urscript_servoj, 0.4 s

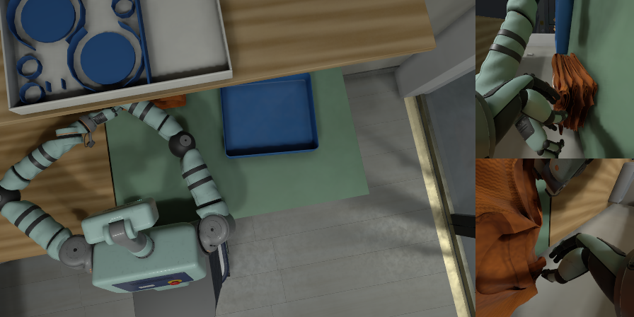R joints 113 15 -49 41 76 -71 -48, 786 75 84, 77 -22 -60, -1 93 -36, 25, tips 13 21 105, 17 58 105, 3 58 105. L joints 99 72 -69 110 79 -23 -17, 657 75 85, 71 -23 -67, 0 95 -32, 24, tips 13 -21 105, 18 -58 105, 3 -58 105. Torso joints 69. Base. Camera 251 -312 1244, 11 -2 -99, -17 -99 0
servoj([1.9693, 0.2554, -0.8467, 0.7211, 1.3325, -1.2452, -0.8293]) # right
rq_move(177) # right
set_thumb([0.013, 0.021, 0.105]) # right
set_index([0.017, 0.058, 0.105]) # right
set_middle([0.003, 0.058, 0.105]) # right
servoj([1.7269, 1.2578, -1.1972, 1.9122, 1.3831, -0.4013, -0.3022]) # left
rq_move(178) # left
set_thumb([0.013, -0.021, 0.105]) # left
set_index([0.018, -0.058, 0.105]) # left
set_middle([0.003, -0.058, 0.105]) # left
set_torso([0.069])
set_base([0.000, 0.000, 0.0000])

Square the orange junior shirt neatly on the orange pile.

servoj([1.9899, 0.2688, -0.8821, 0.7564, 1.3660, -1.2200, -0.7768]) # right
set_thumb([0.013, 0.021, 0.104]) # right
servoj([1.8075, 1.3104, -1.2541, 1.9310, 1.4907, -0.4282, -0.3670]) # left
set_thumb([0.013, -0.020, 0.104]) # left
set_torso([0.068])
set_base([0.000, 0.000, 0.0001])
